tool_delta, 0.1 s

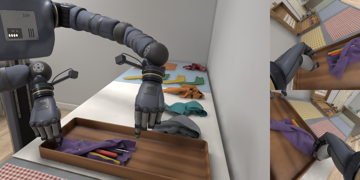R -220 361 525, 21 98 3, 23 -2 -97, 5, tips 15 32 124, 15 61 125, 6 43 74, -10 40 66, -22 39 59. L 21 293 483, -10 100 1, 10 0 99, 12, tips 15 -28 124, 15 -66 126, 7 -44 74, -10 -40 66, -22 -39 60. Base. Camera 401, 1 34 94, 100 -4 0

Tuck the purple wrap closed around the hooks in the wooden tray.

R500500500500500500495t501507498i501494498m500500499r500500498l501500498 L500500500500500500501t500500500i500500500m500500500r500500500l501500500 B500500500
